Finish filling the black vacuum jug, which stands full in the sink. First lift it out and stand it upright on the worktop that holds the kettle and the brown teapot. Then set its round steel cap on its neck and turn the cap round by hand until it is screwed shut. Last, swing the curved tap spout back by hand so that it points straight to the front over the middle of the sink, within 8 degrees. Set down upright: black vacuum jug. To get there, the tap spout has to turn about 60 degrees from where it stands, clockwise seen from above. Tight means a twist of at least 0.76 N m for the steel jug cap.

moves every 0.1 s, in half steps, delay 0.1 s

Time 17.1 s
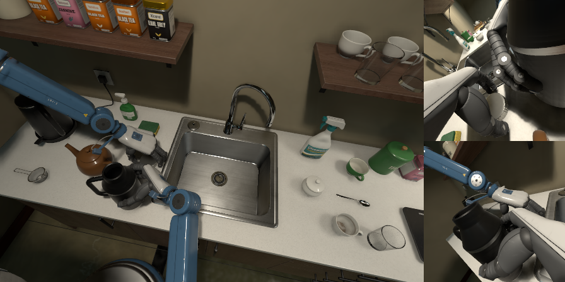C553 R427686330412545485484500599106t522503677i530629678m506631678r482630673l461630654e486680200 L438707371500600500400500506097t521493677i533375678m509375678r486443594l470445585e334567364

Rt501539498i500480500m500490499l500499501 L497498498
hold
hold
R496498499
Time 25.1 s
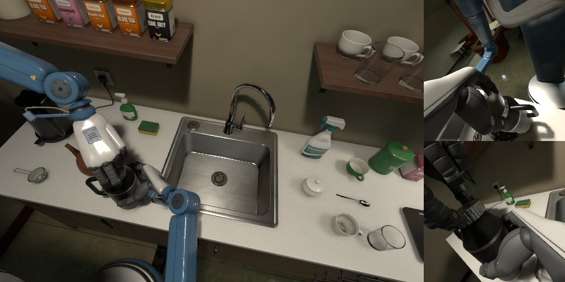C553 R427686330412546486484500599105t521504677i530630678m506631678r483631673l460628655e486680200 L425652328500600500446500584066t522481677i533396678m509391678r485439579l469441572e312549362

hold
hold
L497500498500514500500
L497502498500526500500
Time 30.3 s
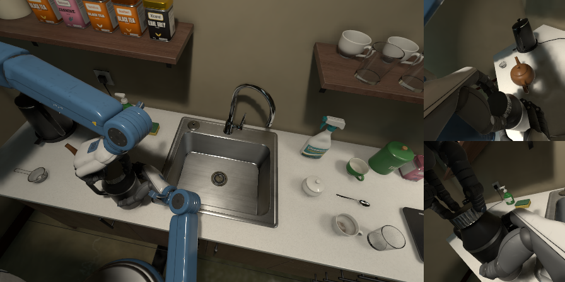C553 R427686330412545485484500599105t522504677i530629678m506631678r482631673l460628655e486681201 L427653330499600500600501502069t522480677i534389678m508391678r486443589l470444580e357571359

L497496498501548498500t502462492r500499496l500499497
L498498499501570498500i498520497r500499496l500499497
L498496499501584498500e497488500
L498496499501590498500r499499496l500499497
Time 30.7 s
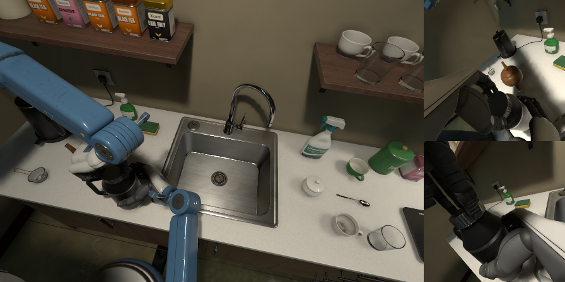C553 R427686330412546486484500599105t522504677i529629678m506631678r482630673l460628655e486681200 L427653330500600499593500464068t522480677i534390678m509391678r486442584l470442576e358568359

L498496499501592498500
L500496500501592498500
L501496498501592498500r500498498l500499499
L501496498500592497500
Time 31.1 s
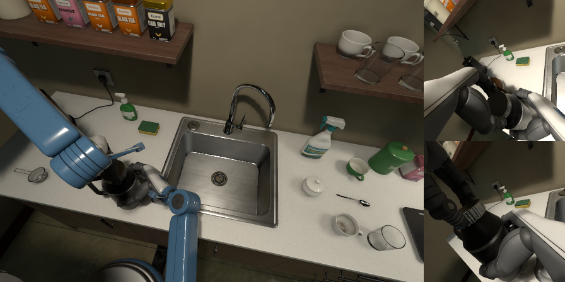C553 R427686330412545486484500599105t522504677i529629678m506631678r482630673l460628655e486680200 L427653331499600500551500414068t522480677i534389678m509391678r486441581l469441573e354561360

L500496497500592497500
L500496497501592496500e405484515
L500496497498590496500
L500496497498590496500
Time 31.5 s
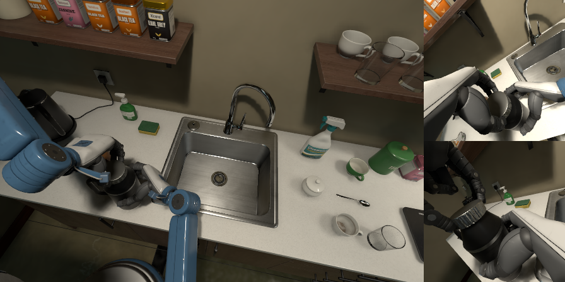C553 R427686330412545486484499599105t522503677i530629678m506631678r482630673l460628655e486680200 L427653331498600501486500401068t521480677i534389678m509391678r486440580l469440573e341553362

L501496496498590496500
L499494494498578496500
L499494494498564496500
L499496494498538496500t495462492i499522496r499499499
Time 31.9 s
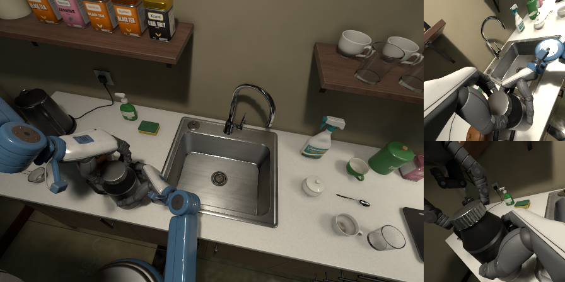C553 R427686330412545487485499599105t522503677i530629678m506630678r482630673l460628655e485680200 L427653331498600501434499425068t528480677i533389678m508392678r486440580l469440573e321548362

L500496493498516496500
Lt490462492
hold
L500496493497508498500t488462491m502517495
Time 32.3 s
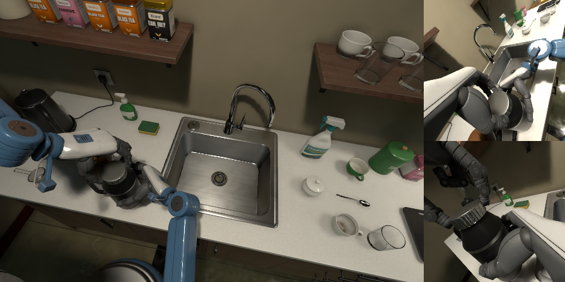C553 R427686330412545489486498599105t522503677i530629678m506630678r482630673l460628655e484680198 L427653331499600501427500432068t529480677i533389678m507392678r485439579l469440572e315548362

L499496494498522499500
Rt499539498m500491500r501495500 L499496494498534499500
L500494493498528499500t488463491
Lt487463491
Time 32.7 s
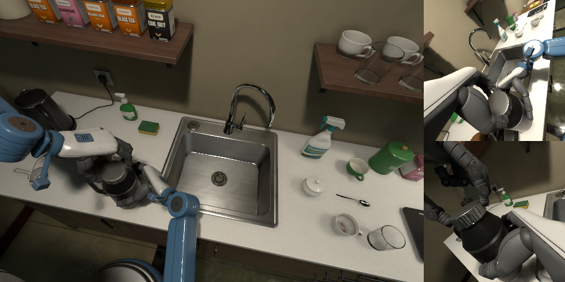C553 R427686330412546489487498599105t523503677i529629678m506630678r482629672l460628655e484680198 L427653331499600501419500441068t528479677i533389678m507392678r485439579l469440572e313547361

Lt486463491
hold
Rt498530499i500486501m500494500 Lt490472495i499516498m501513497
Rt499510500i500495500m500498500r500499500 L500494493498504499500t496490499i500505499m501505499
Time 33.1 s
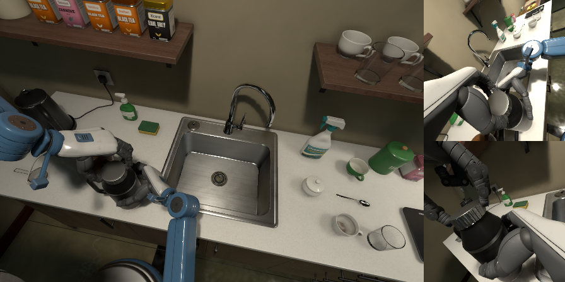C553 R427686330412546490488498599105t523503677i529628678m506630678r482629672l460628655e484680198 L427653331499600501419500441068t528480677i533389678m507392678r485439579l469440572e312547361

Rt500499500i500501500m500501500r500501500 L499494494498498499500t500501500i500499500m501500500
Rl500501500 L499496494498494499500m501499500
Ri500501500m500501500r500501500l500502499 L501496496498494499500m500499500
Rt500501500i500501500m500501500r500501500 L500496497498492499500t500499500i500499500
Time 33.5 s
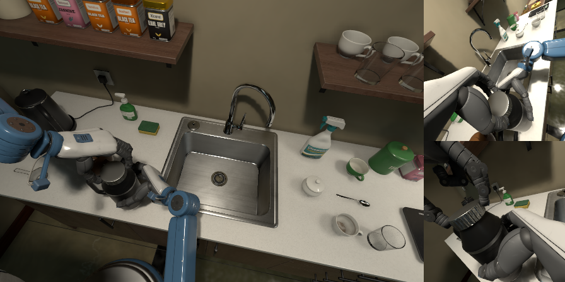C553 R427686330412545487485499599109t523499677i530630678m506631678r482630672l461628655e485680199 L427653330500600500422500438072t528482677i533387678m507390678r485439579l469440572e312548362

Rt500499500i500503500m500503500r500503500l500505498 L500496497500492500500t501502500i500497500m500497500
Rt500494500i500508500m500507500r500508500l499509497 L500496497500492500500t499505500i500493500m501492500r500502503l501502503
R501494498t499490500i500510500m500509500r500511500l500509496 L500494497500490500500t496507500i500491500m502488499r500501505l500502504
R523482502t499491500i500510500m500510500r500510500l500510496 L498484499500486500500t495508500i500490500m502488499r501504507l501503508
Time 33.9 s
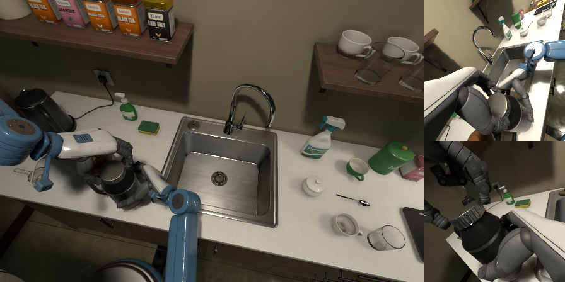C553 R427686330412545485484500599120t523495677i530636678m506636678r482637672l461632653e486680200 L428652330500600500426500433082t527486677i533382678m507384678r485441581l469442574e314548362

R547466507i500505501r500506500l500509496 L497468498500482500500t496507500i500492500m501492500r500502508l501501505
R567456510i500502500l499509496 L498452499500476500500t497504500i500496500r500501506l500499504e518464493
R575452510l499506497 L500442497500472500500t498501500i500499500m500499500r500499505l501500502
R572450510 L498442496499472502500i500501500r500500503l500500502
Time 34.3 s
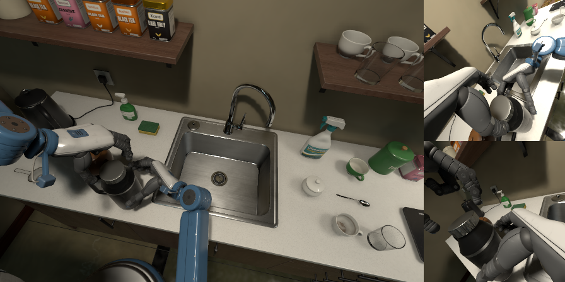C553 R438680332412546485484500599134t522489677i530644678m505644678r482645673l461641649e492678202 L428645331501600500437501423099t522494677i533373678m509374678r486443590l469443581e316545361

R565454510e537490527 L498450496500478503500r500500503
R538472506 L497470498500486503500l501501502
Ll501501501
L497498498500500500500l501501501
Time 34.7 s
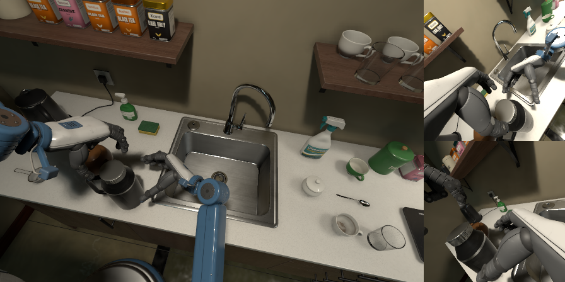C553 R450672333412546485484500599134t522489676i530644678m505644678r482645672l461642649e500676206 L428637330500600500448500415098t521493677i533374678m509374678r486443594l469444583e320538359

Ll501501501
L497498498
hold
hold
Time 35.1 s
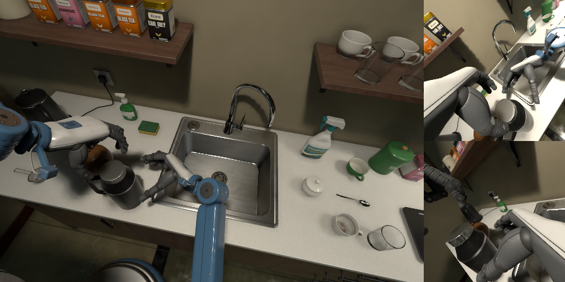C553 R449673334412546485483500599134t522489676i530644678m505644678r482645672l461642649e500676207 L428637330500600500448500415098t521493677i533374678m509374678r486443594l470445584e320538359

R500498497
L498498496
R498498496
hold
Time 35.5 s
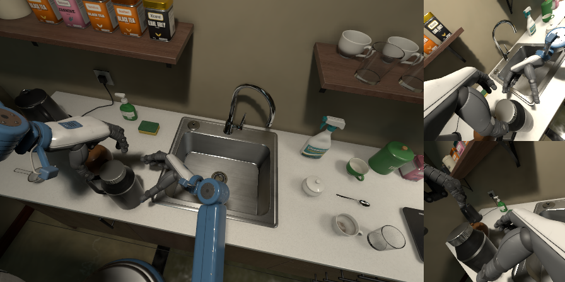C553 R449673333412545485484500599134t522489676i530644678m505644678r482645672l461642649e500676206 L428637330500600500448500415098t521493677i533374678m509374678r486443594l470445584e320538359

hold
hold
R526492504500504500500t500503500i500496500m500497500r500496500l500497502
R557488510500508497500t500507500i500492500m500493500r500493500l500494503
R585484515500512497500t499509500i500490500m500490500r500490500l500492504
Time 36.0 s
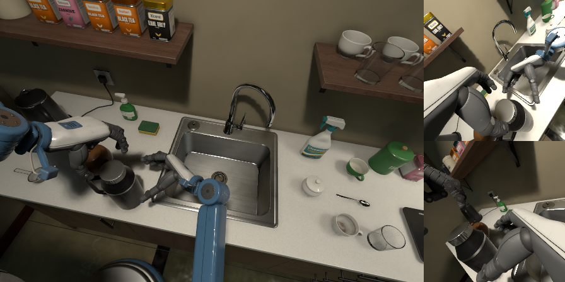C553 R451672334412545486484500599132t522490677i530643678m506644678r482644672l461641649e500675206 L428637330500600500448500415098t521493677i533374678m509374678r486443594l470445584e321538359

R597482516500514497500t499510500i500490500m500490500r500490500l500492503
R603480518500514497500t500510500i500490500m500490500r500490500l500492503
R603480518500514497500t500510500i500490500m500490500r500490500l500493502
R602480520498514496500t500511500i500490500m500489500r500489500l500492501e531482518
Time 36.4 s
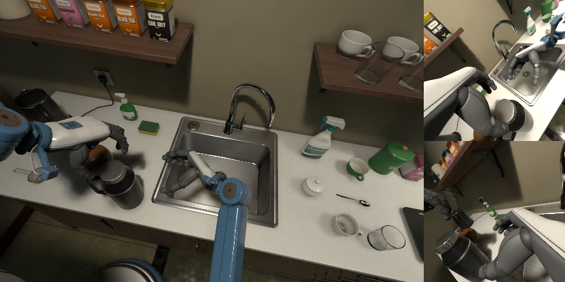C553 R471669338412547494494501600106t521502677i530629678m506631678r482630672l461630654e508671207 L428637330500600500448500415098t521493677i533374678m509374678r486443594l470445584e321538359

R600480519498514496500t500511500i500490500m500489500r500489500l500491501
R600478519500514497500t500510500i500490500m500489500r500489500l500490500
R603480518501514496500t500510500i500490500m500490500r500490500l500490500
R603480518499516494500t500510500i500495500m500495500r500495500l500496500
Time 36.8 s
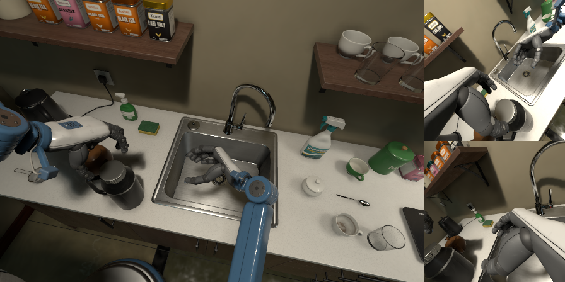C553 R493665343413549503504502600078t521516677i530615678m506616678r482616672l461618655e514667209 L428637330500600500448500415098t521493677i533374678m509374678r486443594l470445584e320538359

R601480517498516496500t500508500i500495500m500495500r500495500l500497500
R600480519498514496500t500502500i500496500m500495500r500496500l500497500
R599478520499514494500i500499500m500499500
R598476525499516494500t500506499i500496500m500498500
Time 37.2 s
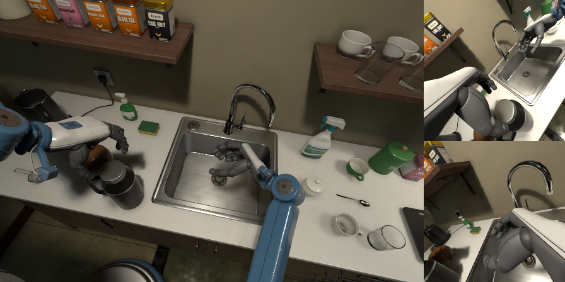C553 R516662348415551511515503599061t521526677i530608678m506608678r482608673l461611655e522662213 L428637330500600500448500415098t521493677i533374678m509374678r486443594l470445584e320538359

R599476528499518494500t500501500i500499500
R595474532499520494500t500503500i500498500
R593472536499522494500t500498500i500501500
R588472542499524494500t500499500
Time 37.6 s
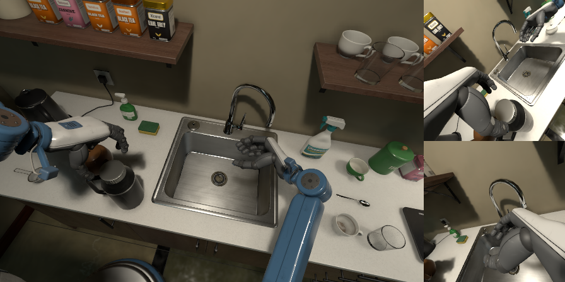C553 R537657355418553521527503596057t521528677i530605678m506606678r482607673l461610655e529656219 L428637330500600500448500415098t521493677i533374678m509374678r486443594l470445584e320538359

R585470547500526493500
R581468552499526492500
R579466555499526492500
R577464557499528492500
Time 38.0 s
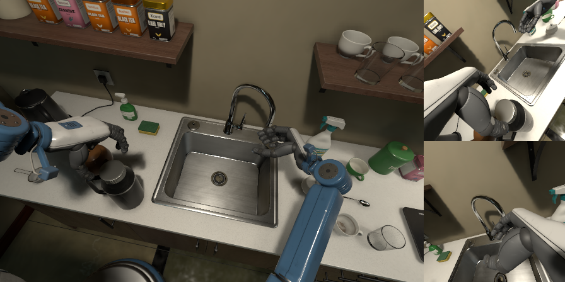C553 R557652365424556534542502591058t521527677i530606678m506606678r482607673l461610655e535651226 L428637330500600500448500415098t521493677i533374678m509374678r486443594l470445584e320538359

R573466559499530492500
R564472564499530492500
R548484567499526492500
R514506565499520494500
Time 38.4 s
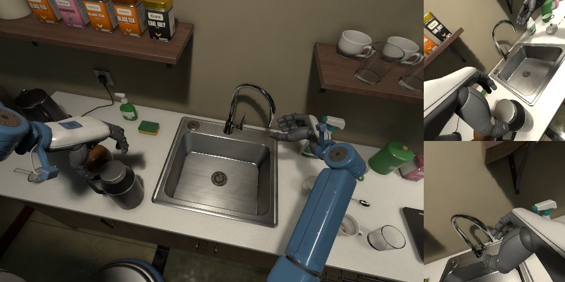C553 R574646379435560546559502581058t521527677i530606678m506606678r482607673l461610655e539644236 L428637330500600500448500415098t521493677i533374678m509374678r486443594l470445584e320538359

R483526557501512496500
R463538544
R461532533501504498500
R473520517
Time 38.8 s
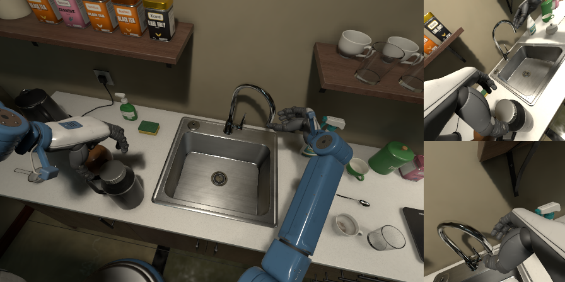C553 R574650391440561551565500576058t521527677i530606678m506606678r482607673l461610655e537645244 L428637330500600500448500415098t521493677i533374678m509374678r486443594l470445584e320538359

hold
hold
hold
hold
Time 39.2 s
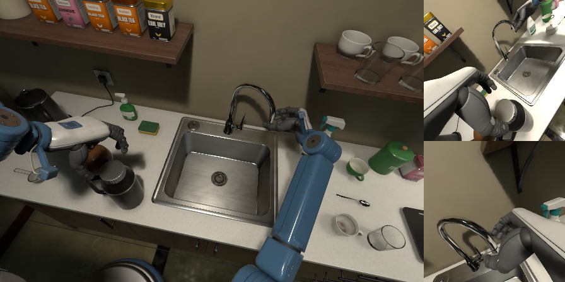C553 R571653394441561552566500575058t521527677i530606678m506606678r482607673l461610655e536647245 L428637330500600500448500415098t521493677i533374678m509374678r486443594l470445584e320537359

hold
R496496499
R494494498
hold
hold
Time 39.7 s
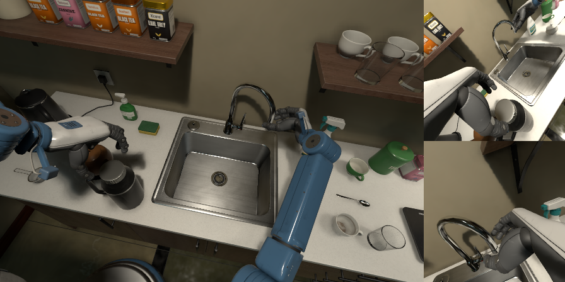C553 R571653394441561552566500575058t521527677i530606678m506606678r482607673l461610655e535647245 L428637330500600500448500415098t521493677i533374678m509374678r486443594l470445584e320538359

hold
Rt500502500i500498500m500498500r500499500l500499500
Rt500505500i500495500m500495500r500495500l500495500
Rt500508500i500492500m500492500r500492500l500492500
Rt500510500i500490500m500490500r500490500l500490500
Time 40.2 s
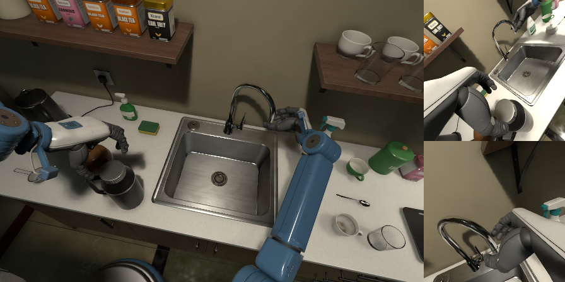C553 R571653394441561552566500575051t521530677i530603678m506602678r483604673l461606655e536647245 L428637330500600500448500415098t521493677i533374678m509374678r486443594l470445584e320538359

Rt500511500i500489500m500489500r500490500l500490500
Rt500510500i500489500m500489500r500489500l500489500
Rt500510500m500494500r500489500l500489500
Rt500503500i500495500m500495500r500495500l500495500
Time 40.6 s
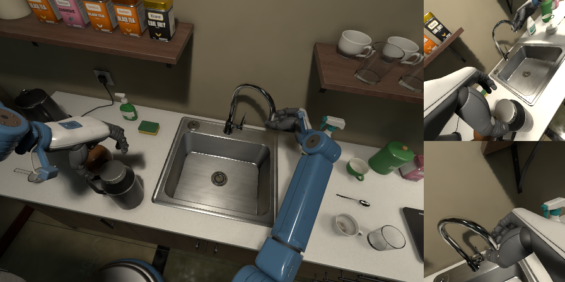C553 R571653394441561552566500575024t521543677i530589678m506589678r482590673l461593655e536647245 L428637330500600500448500415098t521493677i533374678m509374678r486443594l470445584e320538359

Rt500503500i500496500m500499500r500496500l500497500
Rt500505498i500496499m500498499r500496500l500496500
Rt502518494i500491497m500496498
Rt503528490i499486495m500493497
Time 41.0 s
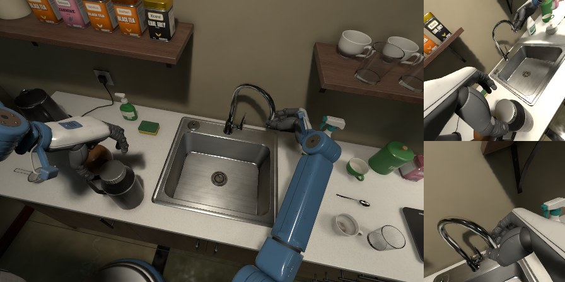C553 R571653394441561552566500575018t521547676i530586678m506587678r482583673l461586655e536647245 L428637330500600500448500415098t521493677i533374678m509374678r486443594l470445584e320538359

R496496495500502500500t502526491
R483496483500512500500i499486495m500492497r500499500l500499500
R468496469498524499500t503523492
R452496457500530500500t503522492
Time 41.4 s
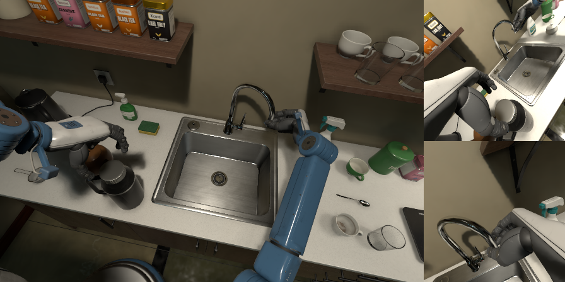C553 R569653393444562556571500571016t521549676i530586678m505587678r483582673l461584655e535648242 L428637330500600500448500415098t521493677i533374678m509374678r486443594l470445584e320538359

R444496454500534500500t503521493i499487495m501493497e453554449
R439498458500536500500t503520493
R437498464500536500500i500487496
R434498469499534502500t502520494
